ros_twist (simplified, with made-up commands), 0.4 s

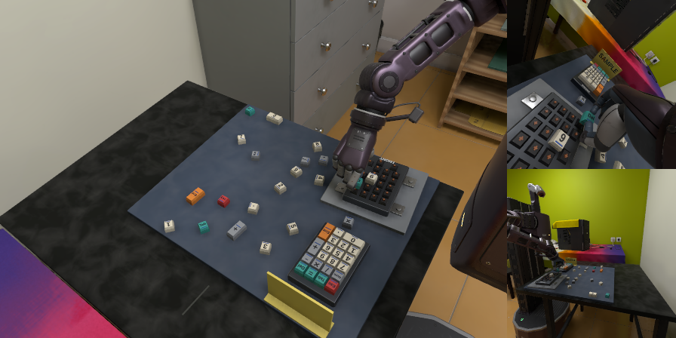R 307 -166 70, 0 0 -100, -5 100 0, 7, tips 14 25 90, 15 52 92, 5 37 57, -8 35 51, -18 34 46. Base. Camera 152 353 665, 43 -54 -72, -82 -56 -6

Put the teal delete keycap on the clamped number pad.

twist: {linear: {x: 0.002, y: -0.003, z: -0.036}, angular: {x: 0.00, y: 0.00, z: -0.08}}
gripper: {position: 0.004}
thumb: {thumb_x: 0.000, thumb_y: 0.000, thumb_z: 0.000}
index: {index_x: 0.000, index_y: 0.000, index_z: 0.000}
middle: {middle_x: 0.000, middle_y: 0.000, middle_z: 0.000}
ring: {ring_x: 0.000, ring_y: 0.000, ring_z: 0.000}
little: {little_x: 0.000, little_y: 0.000, little_z: 0.000}
cmd_vel: {linear: {x: 0.000, y: 0.000}, angular: {z: 0.000}}
